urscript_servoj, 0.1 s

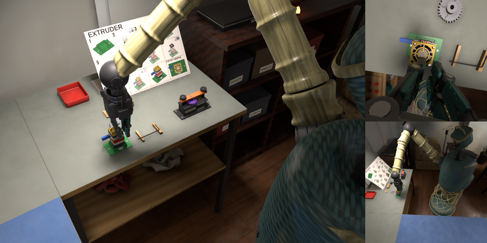R joints 146 26 15 113 -45 -45 -100, 680 -272 102, 1 0 -100, -73 -68 0, 14. Torso joints 557. Base. Camera 293 447 895, 17 -71 -68, -97 -26 2
servoj([2.5460, 0.4600, 0.2567, 1.9775, -0.7904, -0.7813, -1.7371])
rq_move(223)
set_torso([0.557])
set_base([0.000, 0.000, 0.0000])

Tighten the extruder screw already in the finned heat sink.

servoj([2.5199, 0.5665, 0.3356, 1.9842, -0.9184, -0.8638, -2.1519])
set_base([0.000, 0.000, -0.0002])
